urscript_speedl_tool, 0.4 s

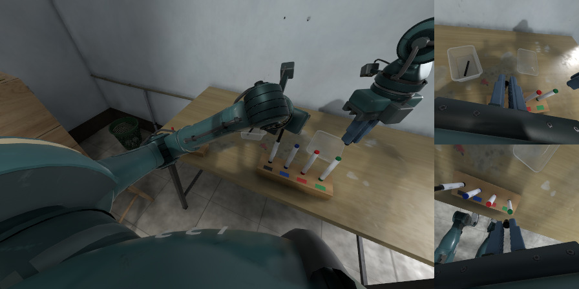R 335 274 290, 0 100 0, 99 0 13, 12. L 192 266 359, 54 57 62, 75 1 -66, 8. Base. Camera 496, 0 72 70, 100 0 0

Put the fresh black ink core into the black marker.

speedl(in_tool([0.000, 0.000, 0.000, 0.00, 0.00, 0.00]), a=5) # right
rq_move(255) # right
speedl(in_tool([-0.017, -0.001, 0.014, 0.00, 0.00, 0.00]), a=5) # left
rq_move(255) # left
set_base([0.000, 0.000, 0.000])
